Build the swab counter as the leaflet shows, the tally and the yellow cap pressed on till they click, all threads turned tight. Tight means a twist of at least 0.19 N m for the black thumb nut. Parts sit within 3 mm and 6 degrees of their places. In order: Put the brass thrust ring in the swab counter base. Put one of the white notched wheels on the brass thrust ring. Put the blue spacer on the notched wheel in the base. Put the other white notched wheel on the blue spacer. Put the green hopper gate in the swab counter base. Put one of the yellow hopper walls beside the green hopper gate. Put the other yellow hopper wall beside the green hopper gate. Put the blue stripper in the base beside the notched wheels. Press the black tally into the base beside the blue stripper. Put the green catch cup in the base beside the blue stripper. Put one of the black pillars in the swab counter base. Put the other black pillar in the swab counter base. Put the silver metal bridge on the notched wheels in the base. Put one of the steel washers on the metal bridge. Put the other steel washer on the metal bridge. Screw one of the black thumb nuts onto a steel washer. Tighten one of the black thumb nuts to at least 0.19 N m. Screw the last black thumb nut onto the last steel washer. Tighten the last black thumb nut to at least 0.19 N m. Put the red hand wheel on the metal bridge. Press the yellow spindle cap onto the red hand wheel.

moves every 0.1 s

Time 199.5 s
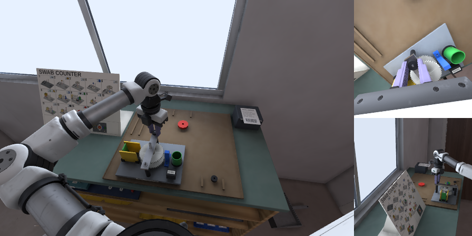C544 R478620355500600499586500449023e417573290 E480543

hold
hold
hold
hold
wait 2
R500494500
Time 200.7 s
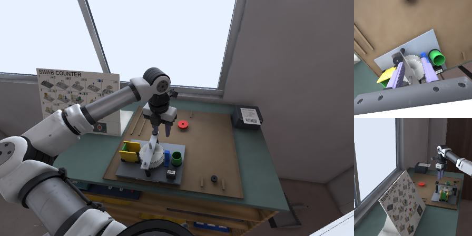C544 R488613348500600500594500466041e418569292 E480543

R535499476500482500500
R535501477500481500500e508497513
R535502476500481500500
R535503476499481499500
R535505476499482499500
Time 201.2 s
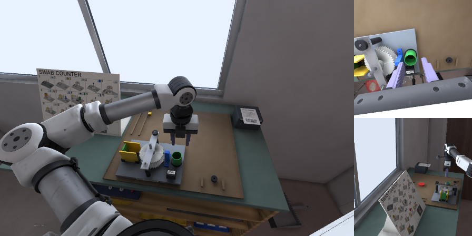C544 R506614336500600500600500498041e423566299 E480543

R535506477500481500500
R534507477500481500500
R534508477500481499500
R534511477500482499500
R534513478500482500500
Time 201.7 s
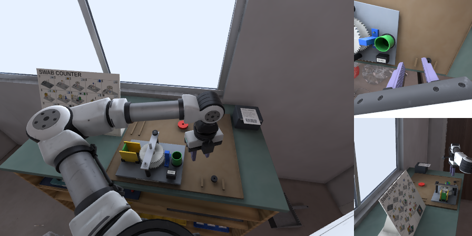C544 R524619324500600500595500530041e433563310 E480543

R532516479499481500500
R530519480499481499500
R524522483500483499500
R518523487500485500500
R511521492500489500500
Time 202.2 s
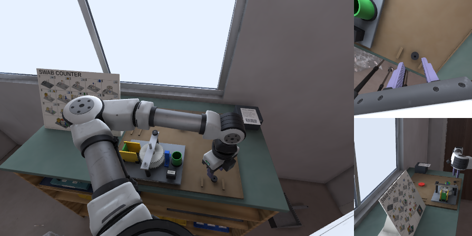C544 R536629316499600500582501557041e446563320 E480543

R505516497500492500500
R502509499
hold
R500500500
hold
R500501501
R500507502
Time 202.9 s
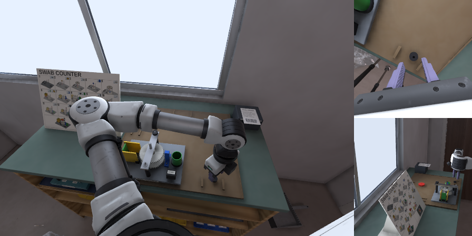C544 R537633315499600500579501561041e448565321 E480543

R500514503500500499500
R500520502
R500522501
R501518500
R501511500
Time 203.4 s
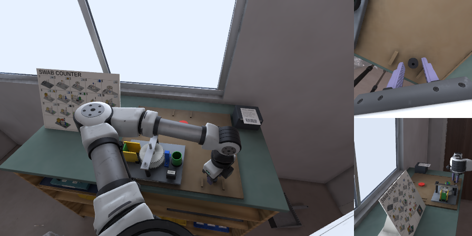C544 R537642316500600500579500561041e448570322 E480543

R500505501
hold
hold
R500500500500500500492
hold
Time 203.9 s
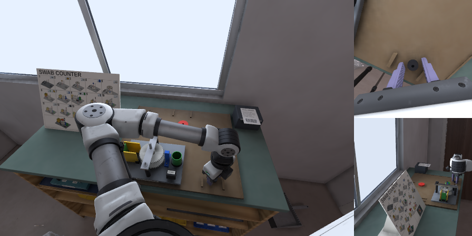C544 R537643316500600500579500561040e448570322 E480543

hold
R500500500500500500492
hold
R500500500500500500492
hold
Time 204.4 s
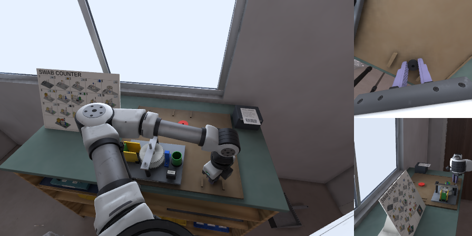C544 R537643316500600500579500561024e448570322 E480543

R500500500500500500492
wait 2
R500494500
R499487500500499500500
R491475500500493500500
R482466501500486500500e479485484
R472465501500482500500
